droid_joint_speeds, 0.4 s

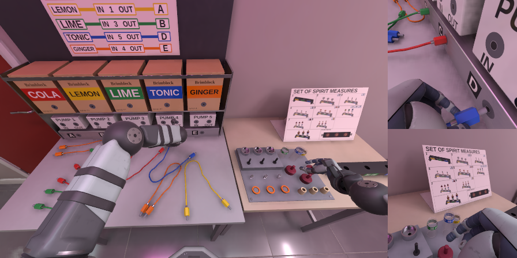R joints 136 112 66 138 73 30 -3, 408 -412 187, 52 37 -77, 57 -82 -1, 16, tips 12 19 104, 13 60 106, 5 37 62, -8 34 56. L joints 102 -5 33 66 53 5 101, 662 132 40, 69 -25 -68, 3 -93 37, 6, tips 13 -26 104, 13 -52 105, 6 -38 52, -9 -36 47. Torso joints 813. Base. Head 0 45. Camera 136 -2 649, 71 0 -71, 0 -100 0

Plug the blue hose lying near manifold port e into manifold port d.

[0.00, 0.00, 0.00, 0.00, 0.00, 0.00, 0.00, 0.80, 0.000, 0.000, 0.000, 0.000, 0.000, 0.000, 0.000, 0.000, 0.000, 0.000, 0.000, 0.000, -0.05, -0.03, -0.02, -0.10, -0.01, 0.02, 0.01, 1.00, 0.000, 0.000, 0.000, 0.000, 0.000, 0.000, 0.000, 0.000, 0.000, 0.000, 0.000, 0.000, 0.000, 0.000, 0.000, 0.000, 0.00, 0.00]
